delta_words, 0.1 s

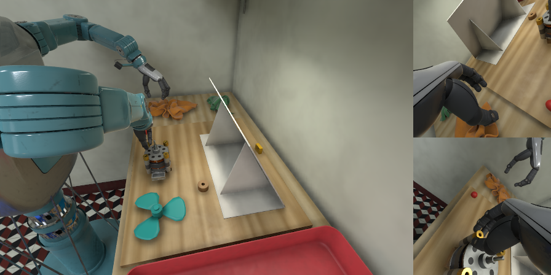R -207 436 547, 0 100 0, -8 0 100, 10, tips 15 34 124, 24 59 125, 7 59 125. L -222 380 827, 0 100 0, -98 0 20, 53, tips 15 -13 124, 24 -80 125, 6 -81 125. Base. Camera 547, 0 60 80, 100 -1 0

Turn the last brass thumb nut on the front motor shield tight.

R near 1 cw 15 close 10t501510497i499495498m499495498 L right 1 close 1t500500500i500500500m500501500 B500500500
